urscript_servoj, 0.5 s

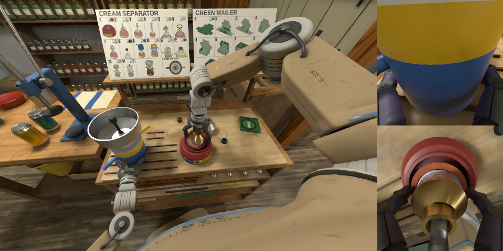R joints 107 21 -126 96 -59 12 -60, 412 -219 112, 0 0 -100, -73 -68 0, 90, tips 0 -56 146, 0 51 146. L joints 12 7 -58 78 44 -11 108, 506 90 52, 97 -16 -18, -16 -99 0, 126, tips 0 73 146, 0 -72 146. Torso joints 536. Base. Head -24 47. Camera 92 -33 605, 62 -28 -73, -41 -91 0
servoj([1.8714, 0.3587, -2.2012, 1.6676, -1.0255, 0.2119, -1.0387]) # right
rq_move(73) # right
set_thumb([0.000, -0.056, 0.146]) # right
set_index([0.000, 0.051, 0.146]) # right
servoj([0.2024, 0.1237, -1.0159, 1.3546, 0.7609, -0.1897, 1.8928]) # left
rq_move(0) # left
set_thumb([0.000, 0.073, 0.146]) # left
set_index([0.000, -0.072, 0.146]) # left
set_torso([0.536])
set_base([0.000, 0.000, 0.0000])
set_head([-0.4186, 0.8193])

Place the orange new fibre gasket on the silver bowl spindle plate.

servoj([1.8864, 0.3635, -2.1955, 1.6768, -1.0349, 0.2216, -1.0353]) # right
rq_move(57) # right
set_thumb([0.000, -0.060, 0.146]) # right
set_index([0.000, 0.056, 0.147]) # right
servoj([0.2023, 0.1238, -1.0163, 1.3554, 0.7620, -0.1893, 1.8913]) # left
rq_move(25) # left
set_thumb([0.000, 0.024, 0.150]) # left
set_index([0.000, -0.007, 0.145]) # left
set_base([0.000, 0.000, 0.0004])
